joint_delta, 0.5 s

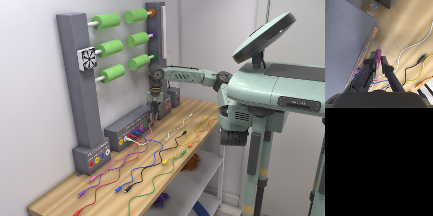R joints 69 107 -72 108 108 -96 104, 681 -89 98, 10 1 -99, -87 -49 -9, 12. Torso joints 580. Base. Camera -66 1091 753, 46 -79 -40, -87 -49 -3

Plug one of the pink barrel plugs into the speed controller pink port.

R476482518513506470321489 T499 B500500500
